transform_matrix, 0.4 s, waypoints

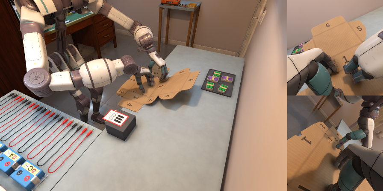R 713 -55 865, 30 0 -95, 9 100 2, 60, tips 21 18 153, 30 99 154, 6 98 154. L 728 62 880, -3 -17 -98, -100 0 3, 59, tips 22 -18 153, 30 -96 154, 6 -98 155. Base. Camera 1126 -865 1582, -36 66 -66, 88 47 -1
right matrix: -0.950 0.087 0.299 0.713 0.090 0.996 -0.003 -0.055 -0.298 0.024 -0.954 0.865; gripper: 0.060; thumb: 0.021 0.018 0.153; index: 0.030 0.099 0.154; middle: 0.006 0.098 0.154
left matrix: 0.010 -0.999 -0.032 0.728 -0.985 -0.004 -0.174 0.062 0.174 0.034 -0.984 0.880; gripper: 0.059; thumb: 0.022 -0.018 0.153; index: 0.030 -0.096 0.154; middle: 0.006 -0.098 0.155
base: 0.000 0.000 0.000

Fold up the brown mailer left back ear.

right matrix: -0.953 0.084 0.292 0.711 0.079 0.997 -0.026 -0.054 -0.293 -0.002 -0.956 0.853; gripper: 0.065; index: 0.032 0.107 0.156; middle: 0.006 0.099 0.155
left matrix: 0.004 -1.000 -0.015 0.716 -0.976 -0.001 -0.220 0.071 0.220 0.016 -0.975 0.900; gripper: 0.060; thumb: 0.021 -0.017 0.153; index: 0.030 -0.098 0.155
